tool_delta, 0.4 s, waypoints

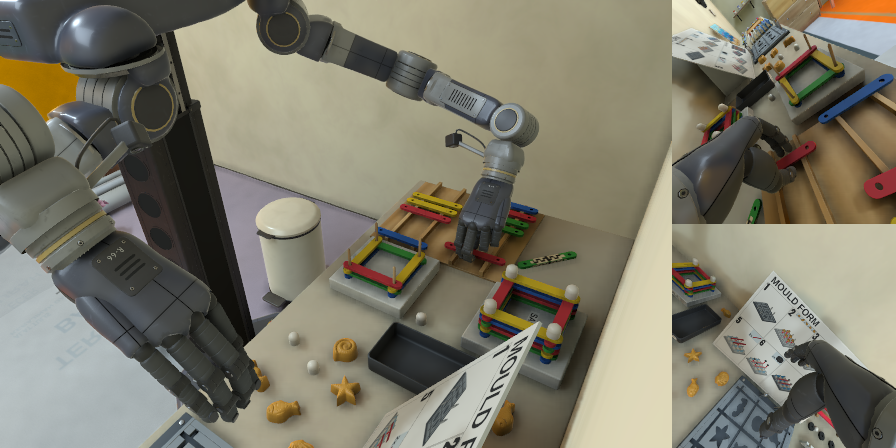R -153 344 279, 0 100 0, 90 0 -43, 96, tips 15 -12 123, 21 106 124, 4 106 125, -13 107 122, -28 104 102. L 215 589 717, 0 100 0, 56 0 83, 21, tips 15 -29 125, 24 -64 125, 7 -65 125, -9 -41 66, -21 -39 59. Base. Camera 1397, -4 58 81, 100 7 0

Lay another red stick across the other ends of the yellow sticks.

R500500500500500500500 L500500501500500500490t500494500i500505500m500504501r500500500l500500500 B500500500
